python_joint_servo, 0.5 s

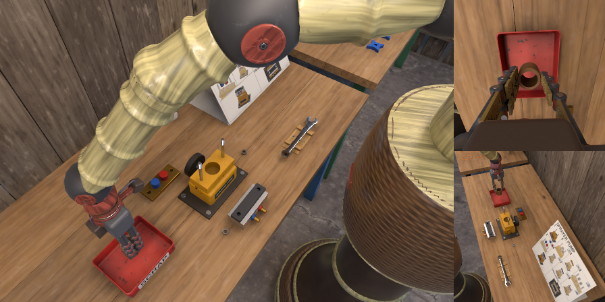R joints -22 59 27 57 1 37 -49, 686 271 111, 0 1 -100, 94 -34 -1, 42. Torso joints 455. Camera 354 503 902, 18 -58 -80, -96 -29 0
arm.servo_j([-0.387, 1.026, 0.473, 0.988, 0.012, 0.649, -0.847])
arm.gripper.move(0.042)
torso.move(0.455)

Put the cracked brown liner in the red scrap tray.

arm.servo_j([-0.387, 1.071, 0.466, 0.957, 0.011, 0.643, -0.847])
arm.gripper.move(0.033)
